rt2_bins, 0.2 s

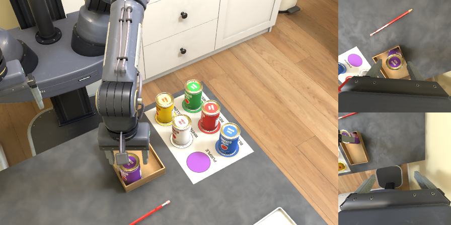R 443 -135 239, 0 0 -100, 0 -100 0, 110. L 582 74 103, 0 0 -100, -41 -91 0, 70. Camera 1048 -17 874, -57 24 -79, 41 91 -1

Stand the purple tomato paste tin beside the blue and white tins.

0 128 128 128 128 128 128 0 127 128 109 128 128 128 92
